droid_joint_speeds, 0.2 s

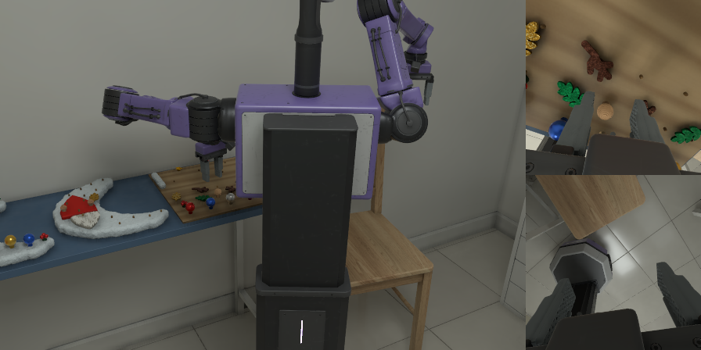R joints 161 -17 -29 108 47 -76 -14, 451 -348 344, 0 0 -100, 0 -100 0, 94. L joints 89 65 69 113 -75 -83 116, 440 280 75, -1 -1 -100, 68 -73 0, 42. Torso joints 761. Base. Camera -1256 80 927, 89 2 -45, 2 -100 1

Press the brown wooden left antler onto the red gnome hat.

[0.01, -0.01, 0.01, 0.02, 0.00, 0.01, 0.00, 0.00, -0.18, -0.48, 0.10, -0.18, -0.09, 0.02, 0.39, 0.55, 0.003, 0.000, 0.000, 0.00]
